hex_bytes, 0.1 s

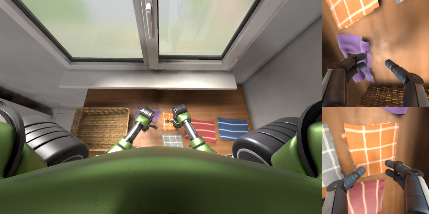R 117 940 237, 0 97 26, 0 -26 97, 44, tips 0 -31 145, 12 30 147, -12 30 146. L -101 936 217, 4 97 25, -38 24 -89, 44, tips 0 31 146, 12 -30 147, -12 -30 147. Base. Head 0 69. Camera 1016, 0 93 36, 100 0 0

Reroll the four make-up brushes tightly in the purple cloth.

81C86B8177E9800800A608008008008008008008008008007D877981980A7CC754A72800800800800800800800800800800800800800800
